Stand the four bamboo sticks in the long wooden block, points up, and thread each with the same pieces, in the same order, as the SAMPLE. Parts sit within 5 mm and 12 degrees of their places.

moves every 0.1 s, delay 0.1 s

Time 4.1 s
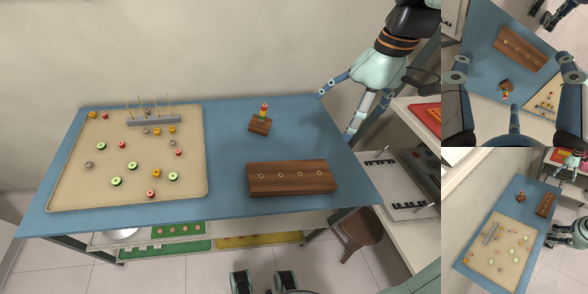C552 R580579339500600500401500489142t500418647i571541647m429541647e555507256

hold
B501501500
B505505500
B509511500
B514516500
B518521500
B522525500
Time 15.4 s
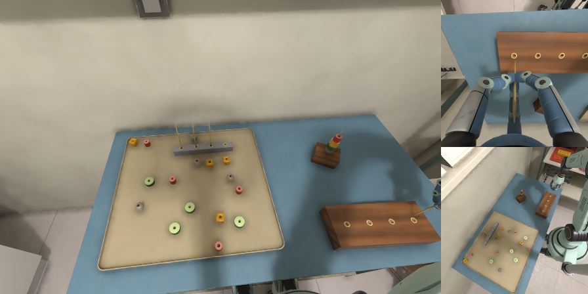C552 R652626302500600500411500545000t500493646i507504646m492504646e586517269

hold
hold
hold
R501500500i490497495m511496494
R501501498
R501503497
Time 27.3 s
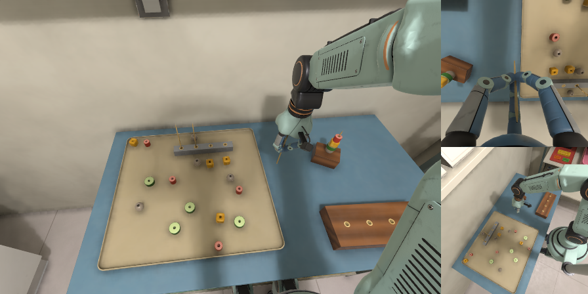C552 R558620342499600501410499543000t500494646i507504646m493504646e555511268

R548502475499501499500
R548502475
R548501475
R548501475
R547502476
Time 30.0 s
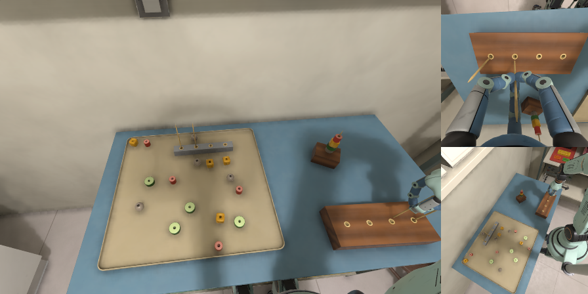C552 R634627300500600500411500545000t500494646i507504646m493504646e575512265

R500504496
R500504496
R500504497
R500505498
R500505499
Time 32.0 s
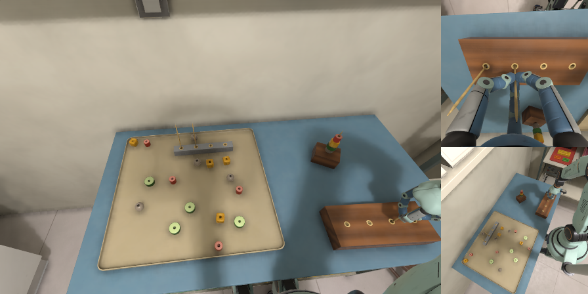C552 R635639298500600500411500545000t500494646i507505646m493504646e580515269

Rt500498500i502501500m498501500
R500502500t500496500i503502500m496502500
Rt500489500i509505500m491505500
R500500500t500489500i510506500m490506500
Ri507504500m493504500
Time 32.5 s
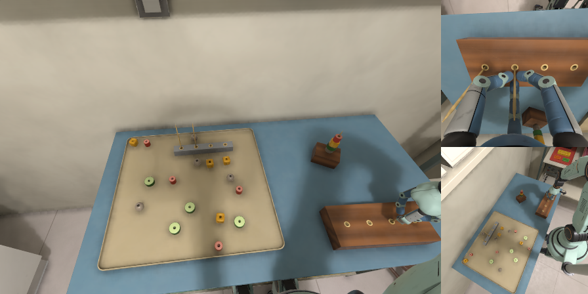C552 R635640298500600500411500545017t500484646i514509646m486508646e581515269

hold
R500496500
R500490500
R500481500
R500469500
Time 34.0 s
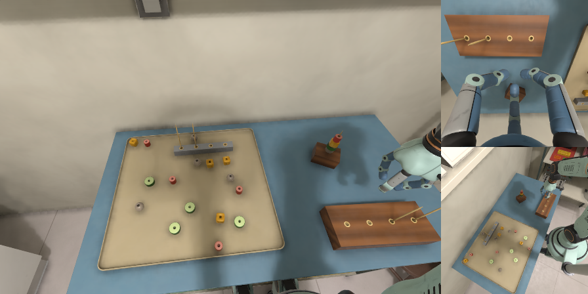C552 R609613311501600500411501545024t500481646i517510646m482510646e559507256

R451501524
R452500525
R451501525
R451501525501499501500
R451501525
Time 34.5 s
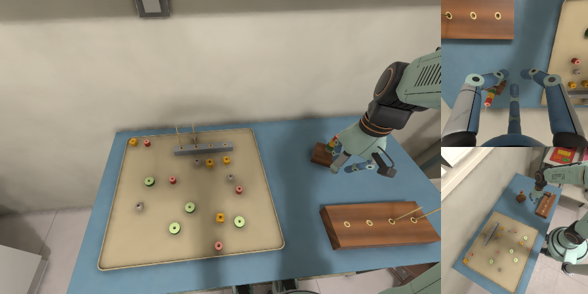C552 R583613325501600500410501545024t500481646i517510646m482510646e555507255

R451501524
R451501524
R451501525
R451501525500499502500
R452501525
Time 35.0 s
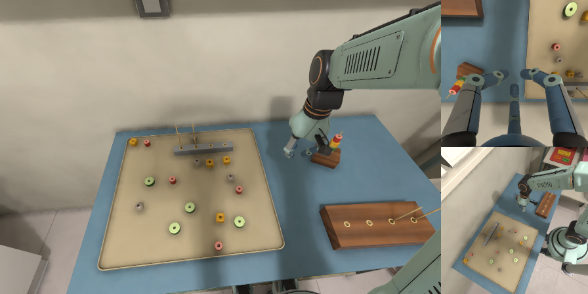C552 R556613338501600500410501544024t500481646i517510646m482510646e554508261

R451501525
R450501525
R451501525
R451501525500499501500
R451501525
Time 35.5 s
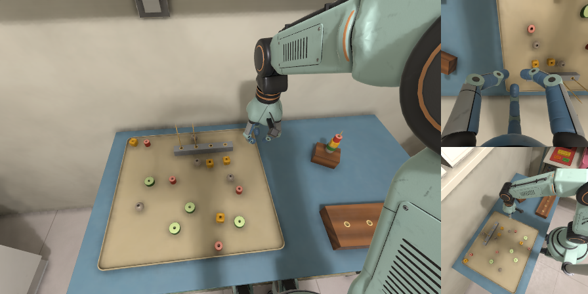C552 R530613351500600500410501543024t500481646i517510646m482510646e548513273

R451501524
R451501525
R452501525501499500500
R451502525
R450502524
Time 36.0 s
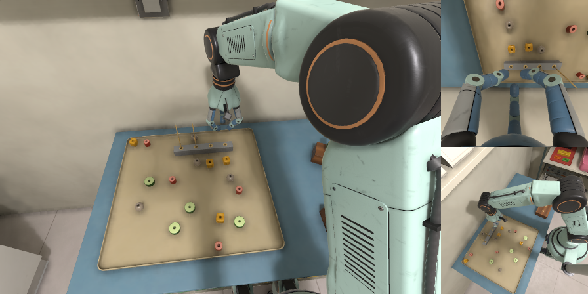C552 R500613366501600500409501542024t500481646i517510646m482510646e534526291

R454501523
R457500522
R465501518
R477501512
R488500506
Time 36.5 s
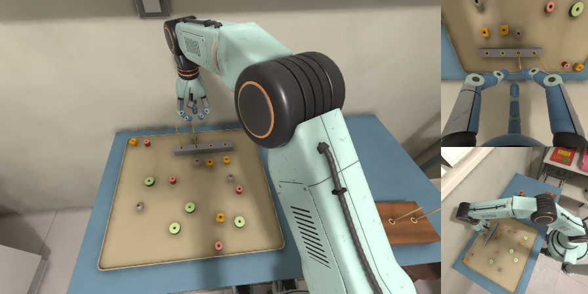C552 R480614376501600500409501542024t500481646i517510646m482510646e522541301

hold
hold
hold
hold
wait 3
R500505499
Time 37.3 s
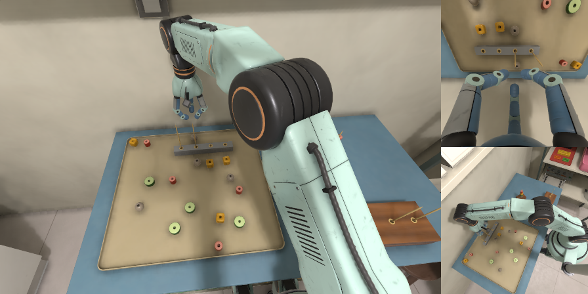C552 R479613377500600500409500542024t500481646i517510646m482510646e521542301

R500512498
R500521496
R500528495t500504500i496497500m504498500
R500531496
R500532499m504498500
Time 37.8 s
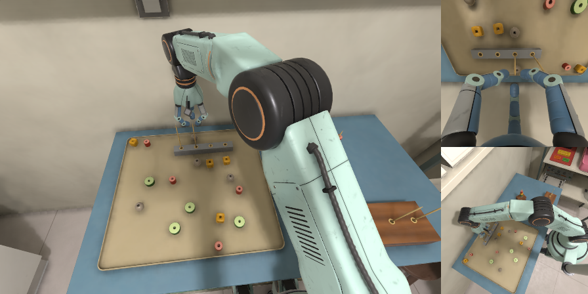C552 R479622375500600500409500542023t500481646i517510646m483510646e521542301

R500532500t500503499i496498498m504497498
R500530500t500504500i496498500m503498500
R500522500m503498500
R501515500t500503501
R501508500t500504500i497498500m503498500
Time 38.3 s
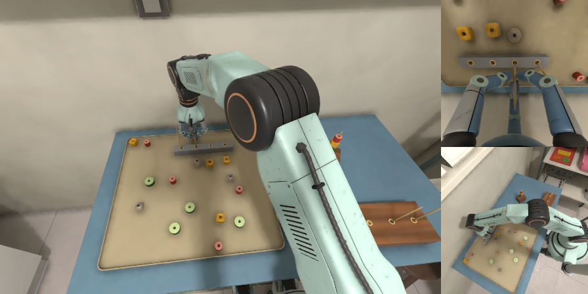C552 R479638375500600500409500542010t500487646i511507646m488507646e520547304

R500502500t500504500i496498500m504498500
Rt500505500i496498500
Rt500504500i496498500m504498500
Ri499499500m501500500
Rt500502498i496497497m504497497
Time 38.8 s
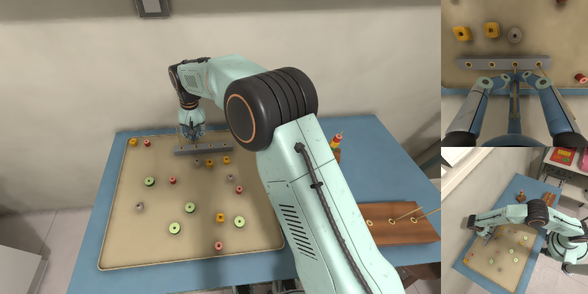C552 R479640375500600500409500542002t500492647i508505647m491505647e520547304

hold
Rm504497497
Ri496499498m504498498
Rm503499499
hold
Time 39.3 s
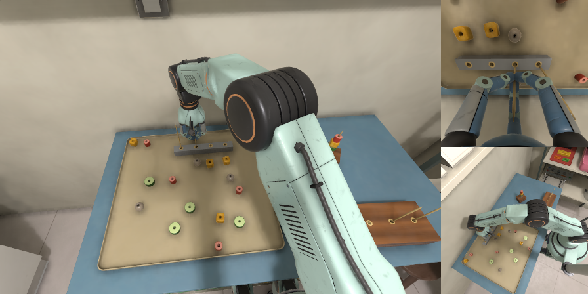C552 R479640375500600500409500542001t500492646i507504646m492504646e520547304

R500499500t500504498i495497497m505498497
R500494500t500506497i492495496m509496495
R500487500t500507497i492495495m509495495
R500475500
R501465500
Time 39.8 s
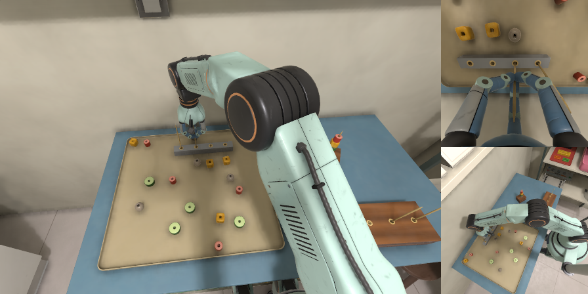C552 R479637375500600500409500542000t500493646i507504646m492504646e520546304

R505462497
R510465494i492496495m509495495
R522475488
R533487483
R541495478
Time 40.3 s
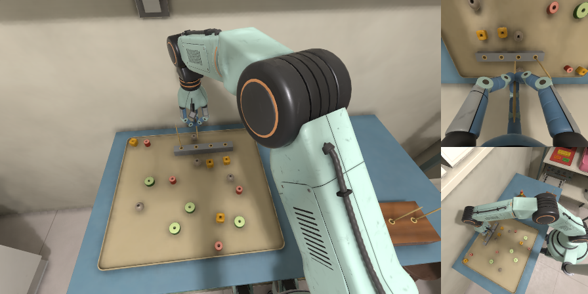C552 R484620372500600500409500542000t500493646i507504646m492504646e525536298

R545499476
R547501475
R547502475499501500500
R547502474
R547502474
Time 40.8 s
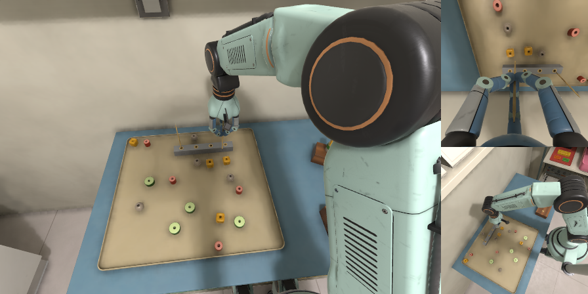C552 R511619358499600500409499543000t500493646i507504646m492504646e541519283

R546501475
R546501476
R547502475500501499500
R547502475
R547501475
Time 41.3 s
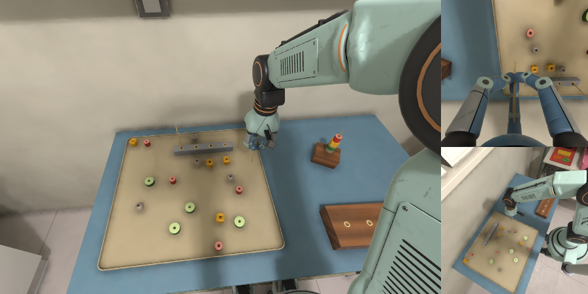C552 R534620345499600501410499543000t500493646i507504646m492504646e549513272

R547501475
R547502475
R547502475499501499500
R546502475
R546501475
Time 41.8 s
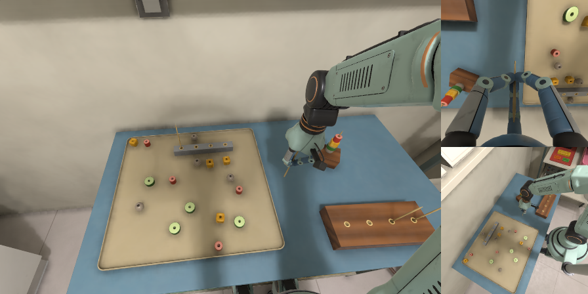C552 R560621331499600500410499544000t500493646i507504646m492504646e554508260

R547501476
R547502476i491497496m509496495
R547502475500501499500
R548502475
R547502475
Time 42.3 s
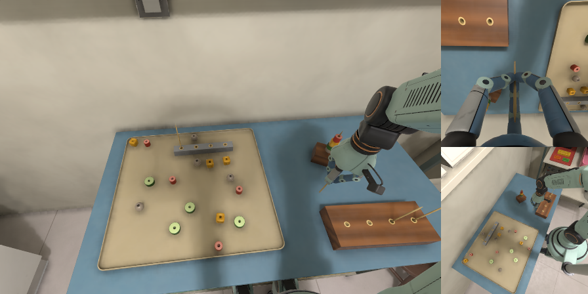C552 R587622316499600501411499545000t500494646i506504646m492504646e556507254

R547502476
R544502478499501499500
R542503479
R535504482
R527505487
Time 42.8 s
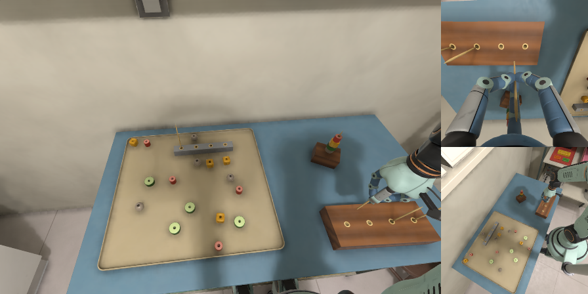C552 R611623303499600501411499546000t500494646i506505646m492504646e561508257

R516507493
R507509497
R502506499
hold
Ri491495495m510496495
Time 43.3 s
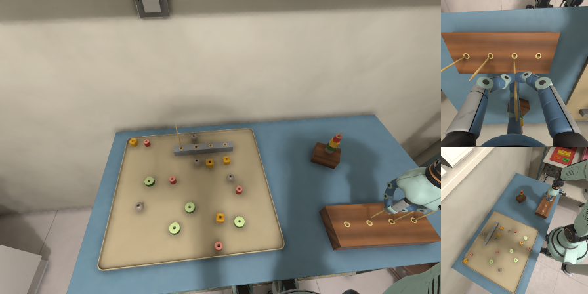C552 R617627300500600500411500545000t500494646i506505646m492504646e564508259

hold
hold
hold
hold
R500501500
R500502498
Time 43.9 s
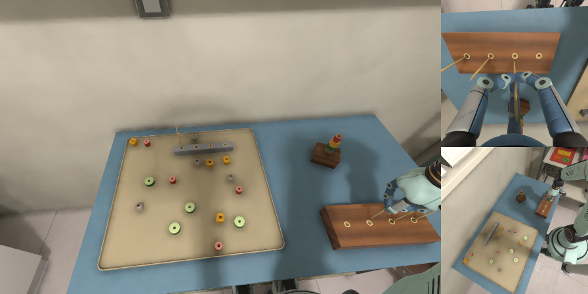C552 R617627300500600500411500545000t500494646i507504646m493504646e564508260

R500503497
R500503496
R499504496
R499504496
R500504496
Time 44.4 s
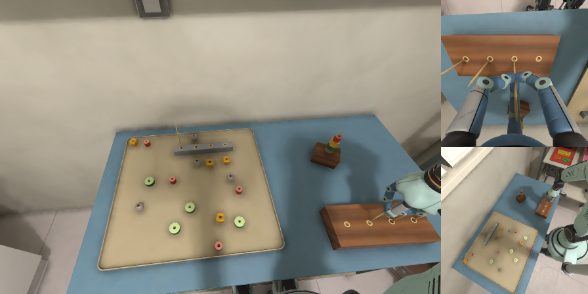C552 R617629298500600500411500545000t500494646i507504646m493504646e564508260

R500505498
R500505499
R500505500
R500505500
R500506500
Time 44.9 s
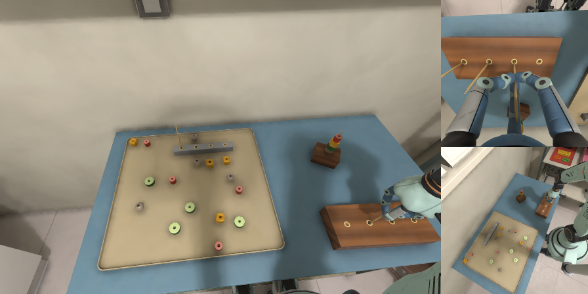C552 R617631297500600500411500545000t500494646i507504646m493504646e565509260

R500506500
R500506500
R500505500
R500505500
R500506500
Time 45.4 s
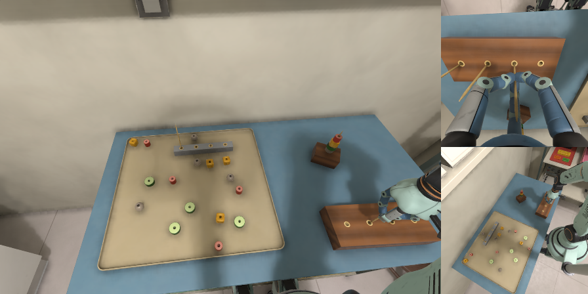C552 R617635297500600500411500545000t500494646i507504646m493504646e567510262

R500506500
R500505500
R500505500
R500506500
R500506500
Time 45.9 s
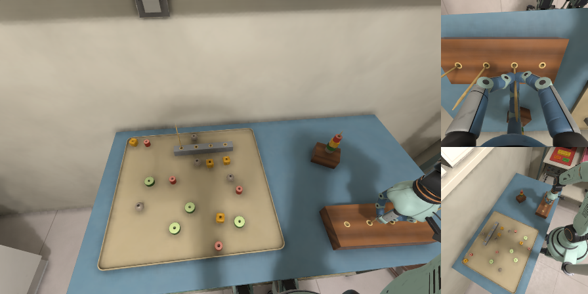C552 R617638297500600500411500546000t500494646i507504646m493504646e569510264

R500505500t500502498i495498497m505498497
R500505500t500499500i499500500m501500500
R500504500t500498500i502501500m498501500
Rt500496500i504502500m496502500
Rt500489500i510505500m491505500
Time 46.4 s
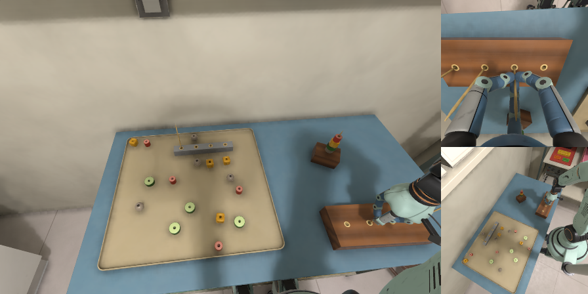C552 R617640297500600500411500545003t500492646i508505647m491505646e570511265

Rt500489500i510505500m491505500
Ri507504500m494504500
hold
hold
hold
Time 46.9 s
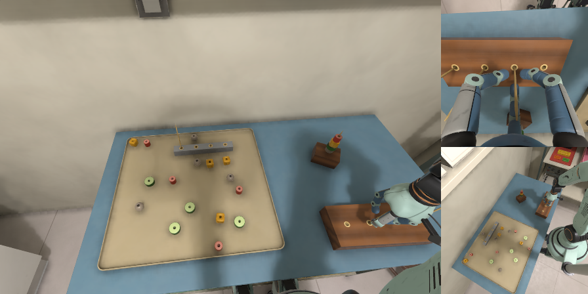C552 R617640297500600500411500545024t500480646i517510646m483510646e570511265

hold
R500494501
R501486501
R501474500
R500465500
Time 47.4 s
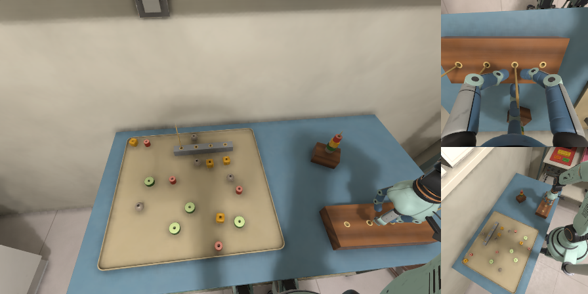C552 R617633298500600500411500545024t500480646i517510646m483510646e567509262

R498460501
R496459502
R488467506
R478476511
R467487518
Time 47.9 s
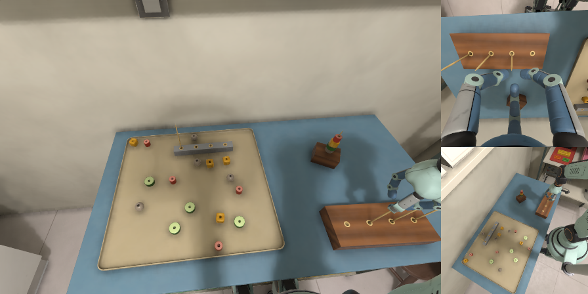C552 R611615300501600500411500546024t500480646i517510646m483510646e555506252

R458495522
R453499524500499501500
R452500524
R452501524
R451501524
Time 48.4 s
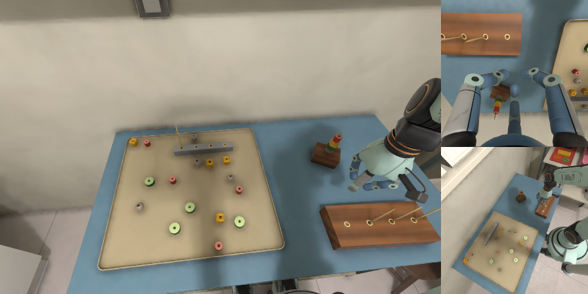C552 R587613313501600499411501545024t500480646i517510646m483510646e552505247

R452500524
R453500524
R453501524500499501500
R451501525
R451501525
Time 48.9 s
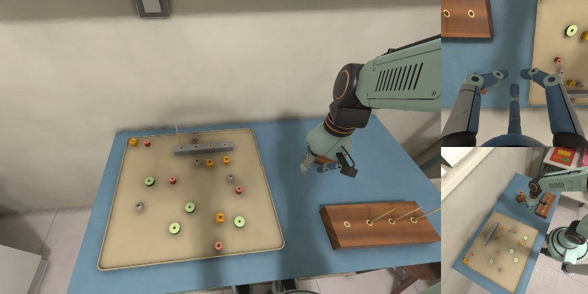C552 R564613325501600499410502544024t500480646i517510646m483510646e553506250

R452501525
R452501525501499502500
R452502524
R452502524
R452501525
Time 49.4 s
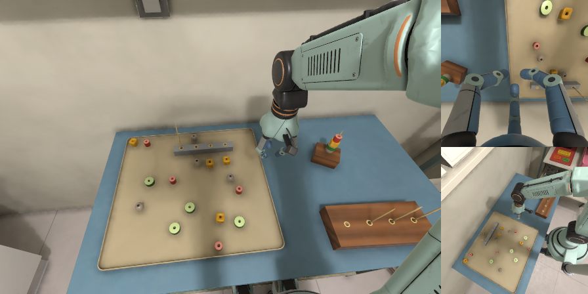C552 R535613339501600500410501543024t500480646i517510646m483510646e550510265

R452501525
R451501525500499501500
R452501525
R452502525
R452502524
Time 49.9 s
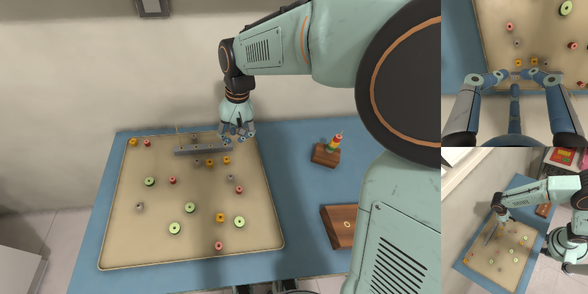C552 R509613353501600499410501543024t500480646i517510646m483510646e540518280

R452501524
R452501524501499501500
R453501524
R452501524
R453501524
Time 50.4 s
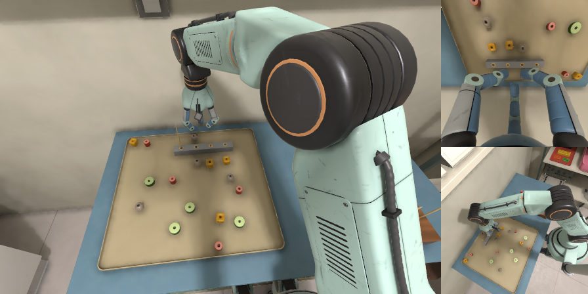C552 R483613366500600500409500542024t500480646i517510646m483510646e526532294

R456501523
R461501520
R472501515
R483501509
R493500504
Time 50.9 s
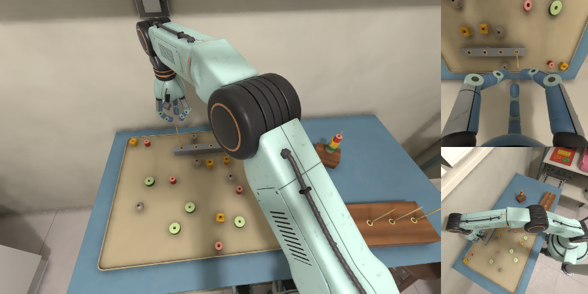C552 R465614375500600500409500542024t500480646i517510646m483510646e513550303

R498500501500499500500
hold
hold
hold
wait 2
R501505499
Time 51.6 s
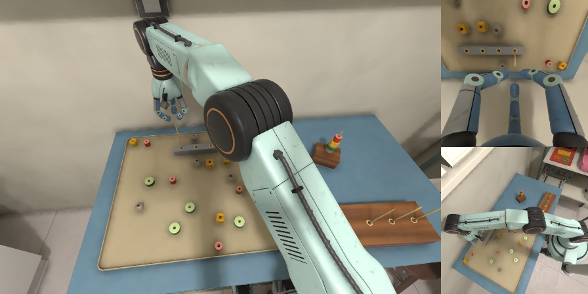C552 R464614375500600500409500541024t500480646i517510646m483510646e512551303

R501511497
R501520495
R500527495t500503500i496498500m503498500
R500532496
R500532498t500503500
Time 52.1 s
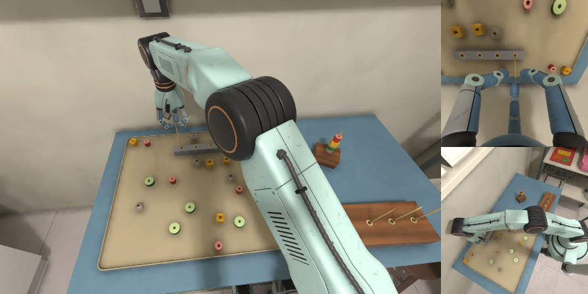C552 R464625373500600500409500541020t500482646i515509647m485509646e513550303

R500531500t500501500i498499499m502499499
R500529500t500502499i496498498m503498498
R501523500t500503500i496498500m503498500
R501515500t500503501i497498501
R500507500
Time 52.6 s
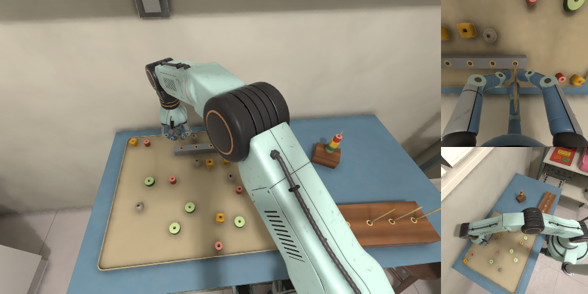C552 R465639373500600500409500541012t500485646i511507646m488507645e512553304

Rt500503501i497498501m503498501
R500500500t500505500i496497500
Rt500505500i495497500m504498501
Rt500505500i495497500m505497500
Rt500505500m505497500
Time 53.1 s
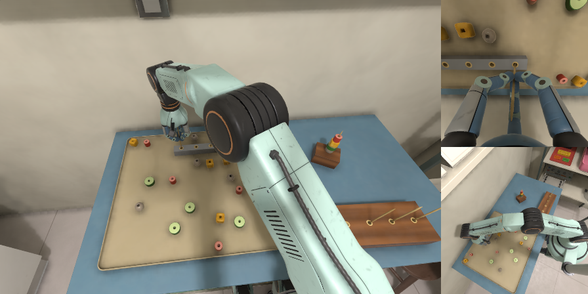C552 R464640373500600500409500541003t500491647i507504647m491505647e512554305

Rt500502499i497498498m503498498
Rt500503497i494497496m505497496
hold
Ri495498497
hold
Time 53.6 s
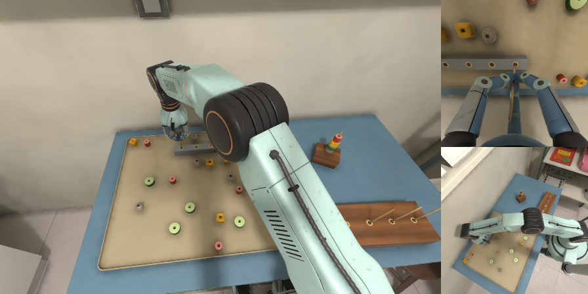C552 R464640373500600500409500541000t500491646i505503647m492505647e512554305

hold
R500494500t500505498i494497497m506496497
R500486500i494496496
R501478499m507496496
R503475498t500505498
R511475494
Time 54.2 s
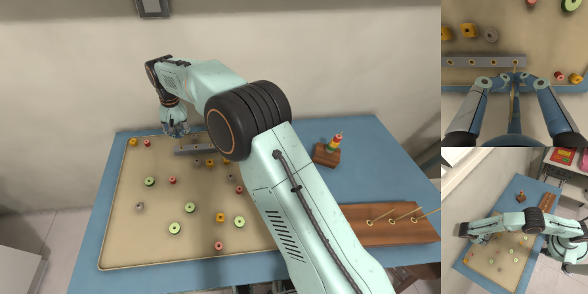C552 R465633373500600500409500541000t500492646i505502646m492505647e513550303

R519478490
R531485484500501500500
R541492478
R546497475t500506497i493497496m507495496
R548498474i492497496m508494496
